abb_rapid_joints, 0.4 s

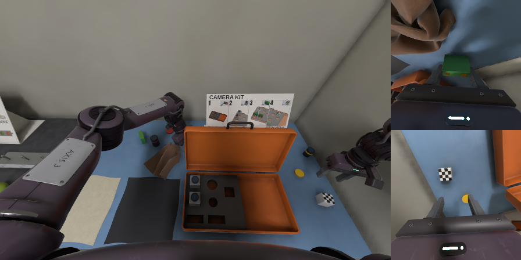R joints 104 93 -112 96 -82 -2 108, 360 -530 123, 0 0 -100, 26 97 0, 58. L joints 81 5 -112 41 -67 40 2, 543 17 41, -31 -39 -87, 78 -62 0, 62. Torso joints 803. Base. Head 0 49. Camera 134 -3 662, 66 0 -75, 0 -100 0
T_ROB_R: MoveAbsJ [104.1,93.5,-111.7,96.4,-82.4,-1.8,108.0], vmax, fine, tool0;
T_ROB_R: g_MoveTo 58.5;
T_ROB_L: MoveAbsJ [81.0,4.8,-111.9,41.2,-66.8,40.3,2.0], vmax, fine, tool0;
T_ROB_L: g_MoveTo 61.6;
Set_torso [803.4];
Set_base [0.0,0.0,0.0];
Set_head [-0.1,48.7];

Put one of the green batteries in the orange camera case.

T_ROB_R: MoveAbsJ [104.1,93.5,-111.7,96.5,-82.4,-1.8,108.0], vmax, fine, tool0;
T_ROB_L: MoveAbsJ [83.3,6.7,-111.1,43.4,-68.7,40.7,1.6], vmax, fine, tool0;
T_ROB_L: g_MoveTo 51.7;
Set_base [0.2,0.0,0.0];
Set_head [0.0,48.8];
